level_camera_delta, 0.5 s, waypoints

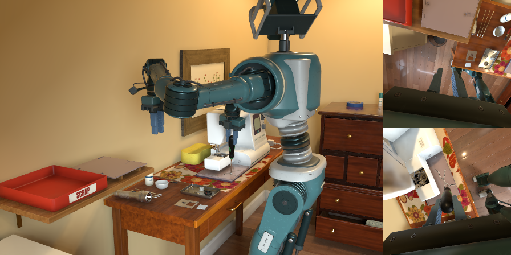R 174 430 1705, 2 96 27, 75 16 -64, 25. L -119 285 1293, 0 100 0, 51 0 86, 23. Base. Camera 1382, 0 21 98, 100 2 0

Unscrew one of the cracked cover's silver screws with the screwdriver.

R498502502497377466475 L500500500500500500500 B499500500
